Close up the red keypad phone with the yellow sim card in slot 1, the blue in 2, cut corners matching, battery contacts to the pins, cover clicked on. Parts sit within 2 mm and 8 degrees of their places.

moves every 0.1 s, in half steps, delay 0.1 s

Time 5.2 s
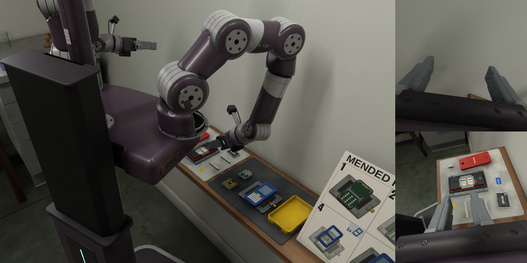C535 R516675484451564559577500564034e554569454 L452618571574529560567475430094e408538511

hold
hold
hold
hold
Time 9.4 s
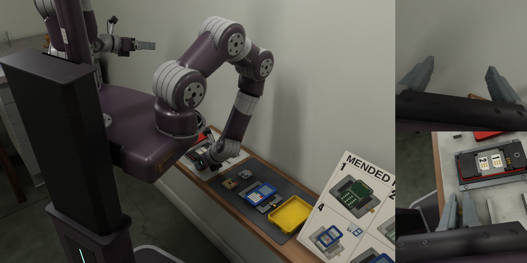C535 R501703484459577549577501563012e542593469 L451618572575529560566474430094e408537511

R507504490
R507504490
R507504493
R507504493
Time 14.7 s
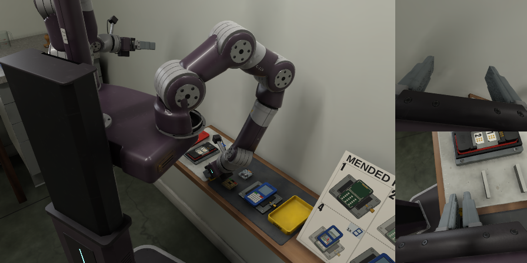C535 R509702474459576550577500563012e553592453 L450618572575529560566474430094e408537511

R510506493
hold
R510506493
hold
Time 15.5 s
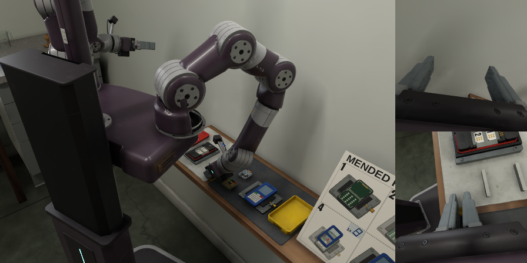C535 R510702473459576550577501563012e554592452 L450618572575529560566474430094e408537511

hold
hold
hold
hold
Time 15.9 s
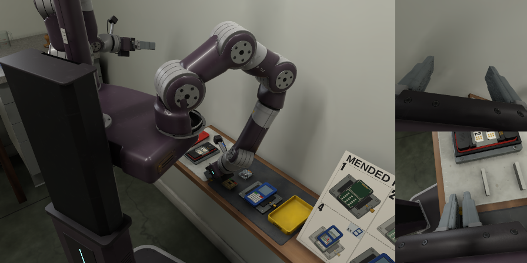C535 R510702473459576550577500563012e554592451 L450618572575529560566474430094e408537511

hold
hold
hold
hold
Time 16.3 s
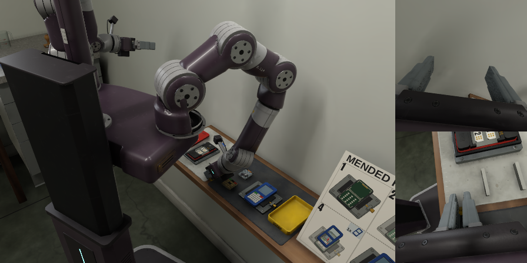C535 R510702473459576550577501563012e554592452 L450618572575529560566474430094e408537511

R500500497499500498500
R499496498503500500500
R505488494515500511500
R513482488527500520500
R510492486519500516500
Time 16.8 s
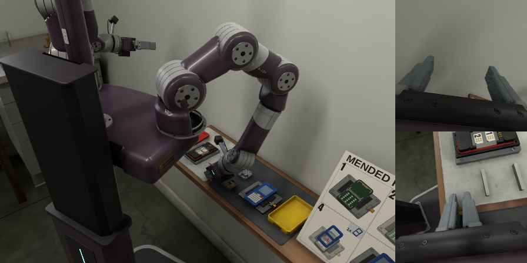C535 R510701473457573553577500563012e556593448 L451618572575529560566474430094e408537511

R503506493506500505520
hold
hold
hold
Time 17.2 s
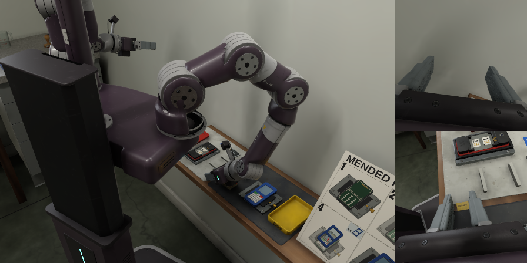C535 R512701471452564559578500563032e559597441 L451618571575529560566474430094e408537511

hold
hold
hold
R499504498
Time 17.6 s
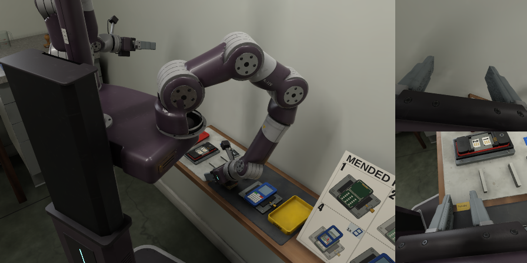C535 R512701472452565559578500563032e559597441 L451618572575529560566474430094e408537511

R500508500503498500500
R500508500
R500506500
hold
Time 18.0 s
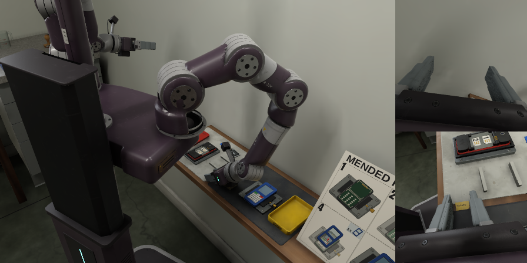C535 R512703472451564560577499564032e559599441 L451618572575529560566474430094e408537511

hold
hold
R499500498499500498492
hold
hold
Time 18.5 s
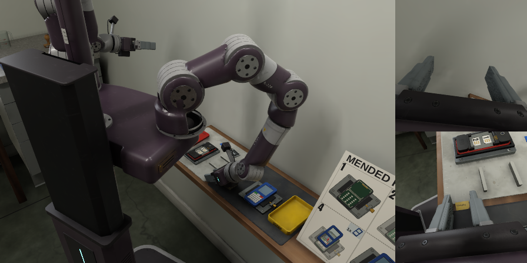C535 R512703472451564559577500564025e559599441 L451618572575529560566474430094e408537511

R500500500500502500497
hold
R499500498500500500496
R499500498502500499509
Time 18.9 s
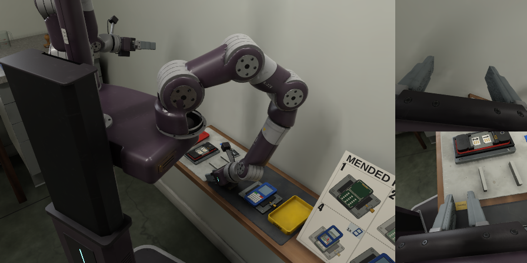C535 R512703472451564560577500563024e559599440 L451618572575529560566474430094e408537511

R499500498500500497490
R499500498499500498500
hold
hold
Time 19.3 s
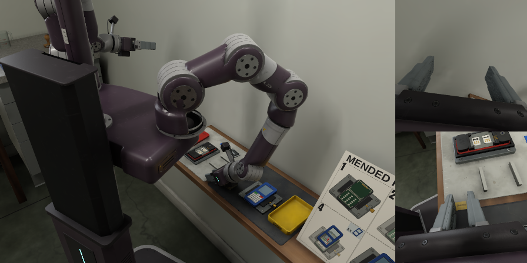C535 R512703472452564560577499563024e559599440 L451618572575529560566474430094e408537511

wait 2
R497494502
R495486503
R495482503
R495484503
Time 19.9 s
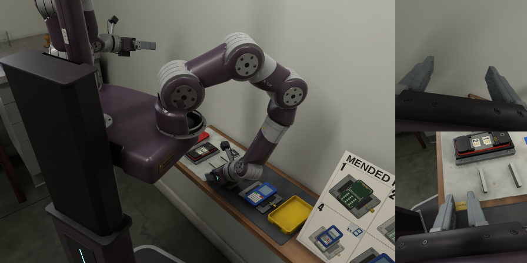C535 R512701472452565559577499563024e559598441 L451618572575529560566474430094e408537511

R497490502
hold
hold
R499472498
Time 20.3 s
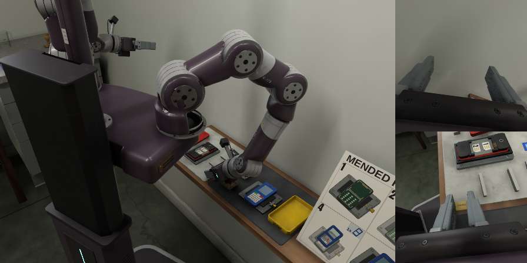C535 R511699473452564559577499563024e559596442 L451618572575529560566474430094e408537511

R497448500500496500500
R495452506500474500500
R494468512500452500500
R493484515499442498500
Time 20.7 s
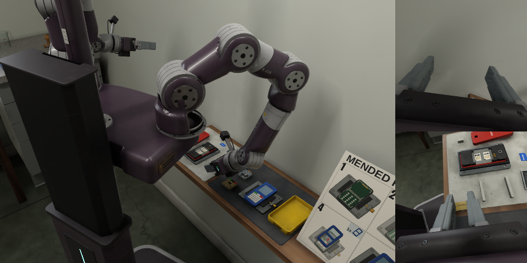C535 R511692473448565555572499569024e559587445 L451618571575529560566474430094e408537511

R493494515499440498500
R492498513499440498500
R492498513498440497500
R492498513499438496500
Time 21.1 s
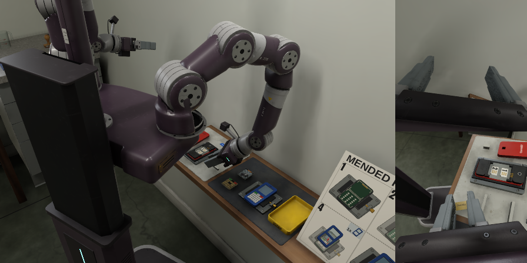C535 R510690476430566527536499593024e555583462 L451618572574529560567474430094e408537511

R493500510500438497500
R490498507499440498500
R485498503500440497500
R480500500500440497500
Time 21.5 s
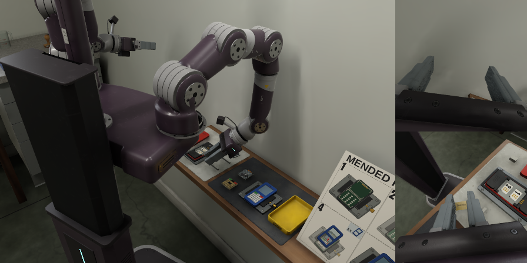C535 R508690478427568493490499599024e547582478 L451618572574529560567474430094e408537511

R478500496502440496500
R485498503504440492500
R498498511506440488500
R508500519507442490500
